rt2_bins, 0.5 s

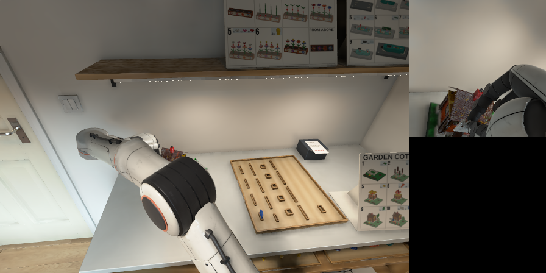R 703 331 160, 24 -16 -96, 66 -69 28, 0, tips 24 71 171, 31 88 176, 8 51 102, -13 47 96, -28 49 86. Base. Camera 31 150 704, 84 -7 -54, -9 -100 0

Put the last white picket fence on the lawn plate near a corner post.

0 126 130 111 116 138 122 255 128 128 128 128 128 128 128 128 128 128 128 128 128 128 128 128 128 128
